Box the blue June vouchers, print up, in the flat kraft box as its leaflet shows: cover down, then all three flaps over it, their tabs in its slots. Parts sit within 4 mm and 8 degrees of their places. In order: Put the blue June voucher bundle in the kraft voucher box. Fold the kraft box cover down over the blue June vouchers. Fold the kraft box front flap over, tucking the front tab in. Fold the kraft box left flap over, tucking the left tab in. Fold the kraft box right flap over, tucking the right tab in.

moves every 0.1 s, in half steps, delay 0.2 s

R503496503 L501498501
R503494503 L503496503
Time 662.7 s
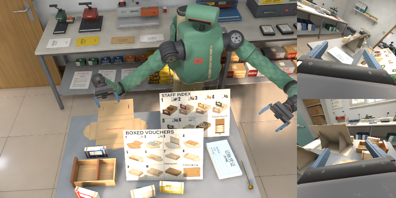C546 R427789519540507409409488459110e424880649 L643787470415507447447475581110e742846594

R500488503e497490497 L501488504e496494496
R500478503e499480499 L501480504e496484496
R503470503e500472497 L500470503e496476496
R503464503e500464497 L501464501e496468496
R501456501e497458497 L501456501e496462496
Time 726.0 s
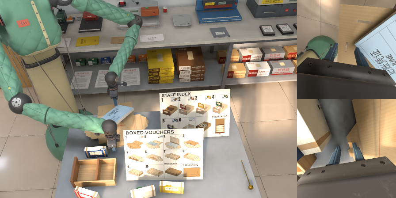C546 R429847482499600506495494600037e309759502 L424848579501600494505494400053e462756696

L497486497
L497486497
L497488497
L496488499
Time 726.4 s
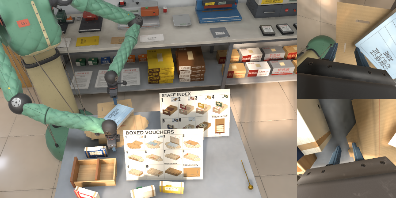C546 R429848482499600506496494600035e309759501 L425845579501600494505494400054e463755696

R496508501 L497486500e506492492
R496500501 L497486500
R496488501 L497482500
R496470501 L497476503
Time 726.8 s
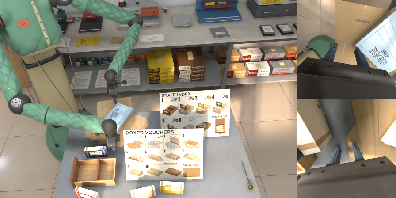C546 R429848482500600504496496600035e308759501 L424842578501600494505494400054e463754696

R497454503 L496468504
R497450503 L497472506
R496458501 L497480506
R499474501
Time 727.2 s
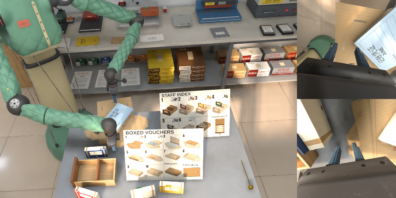C546 R429843482500600505495495600036e306758499 L425838578501600495505495400054e464752697

L497496500
hold
R497498500 L497498500
R497496503503498500507 L496498499499498501520
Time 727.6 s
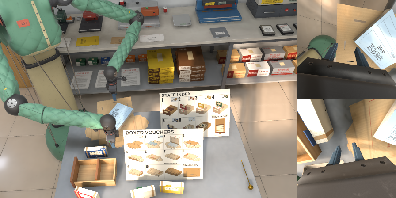C546 R429838482500600505495495600036e306756497 L424836579501600495505495400054e465751697

R500494517506492500500 L495494491496492501500
R504490533508484500500 L495492483496484501500
R508488545513474502500 L493490473493474501500
R510486554517468500500 L494488465489468503500
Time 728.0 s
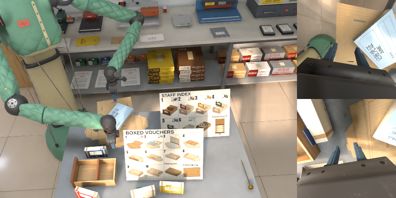C546 R429837483499600507493493599043e306756498 L424836578500600493508493401064e465751697

R512486558518466502500 L494488462489468503500
R510486560518466502500 L492488460489466503500
R512486561518466502500 L491490462487466501500
R509490558518466502500 L494490462487466501500e486528483
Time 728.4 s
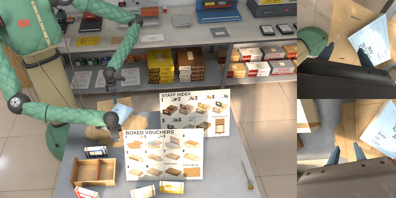C546 R432835494496598517472482594043e310756500 L424834571500599487528487405074e462755696

R509490561520466500500 L492492460489466503500e485530478
R509492558517468500500 L494494462489468503500e481534480
R507494557517466500500 L491496462487466501500e476538481
R509494561518464502500 L494498462487466501500
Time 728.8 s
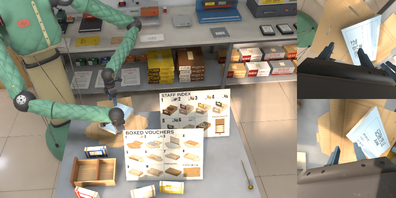C546 R435833507489595529449469581043e316756504 L423832562503598479552480417074e459761693

R507496560518466502500 L495498460489466503500
R509498558518466502500 L495502463489466503500
R509500558518466502500 L494502462487466501500
R509500555517468500500 L492502463487468501500e454554481
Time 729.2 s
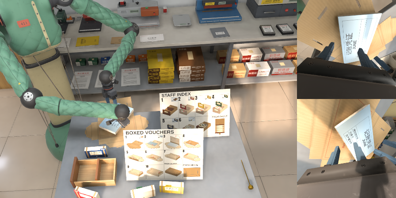C546 R437833519479590537431460561043e324756510 L422832554507596472571475434074e454769690

R505500545514474500500 L494500470490474501500e449552485
R501498533510480502500 L495502480493482501500e456542489
R500496517506490500500 L497500489497490500500e475524491
R498496507 Le492510491
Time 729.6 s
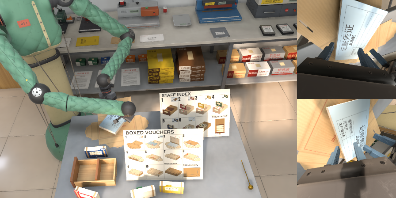C546 R439834530469585543420453538043e333756518 L421833546513593466585472455074e444780687

R496496499500500500500
hold
R496498499 L499498504
R489506491 L504504513499500499500e484512512
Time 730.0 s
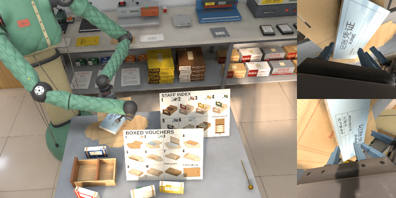C546 R440834532467584543419451532043e335756519 L421834545514593466587472459074e441783686

R483512483 L509512521e470520523
R485518487500498500500 L507520516e474518516
R492524497 L503526506e486512503
R496528504 L501528499e493508493
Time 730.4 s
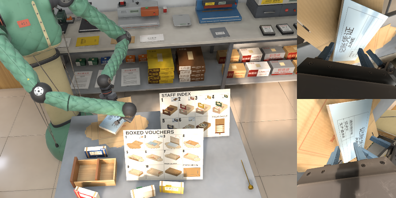C546 R438836530467584543419451532043e334756519 L423836548514593465587471459074e438785690

R494524503 L501526499
R491514503 L503516497
R489504505 L504506496
R487498507 L506498494
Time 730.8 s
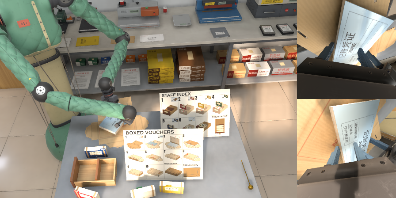C546 R437842530466584543419451532043e335757521 L423842547514593465587471459074e435787691

R487496507 L504496496
R490492507 L504490496
R493484507 L504482496
R493468507 L504464496
